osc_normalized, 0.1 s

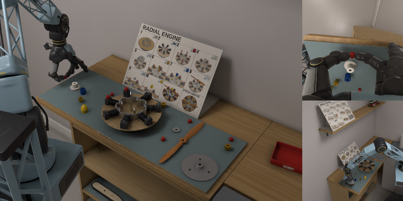R 711 257 939, 0 0 -100, 95 -31 0, 13, tips 0 -20 157, 30 105 172, 0 16 160, -30 108 169. Base. Camera -526 -553 1844, 77 24 -59, 31 -95 1

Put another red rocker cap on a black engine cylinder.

[-0.001, 0.001, 0.024, 0.000, 0.000, 0.000, 1.00, 0.000, 0.000, 0.000, 0.000, 0.000, 0.000, 0.000, 0.000, 0.000, 0.000, -0.007, 0.004, 0.000, 0.000, 0.000]
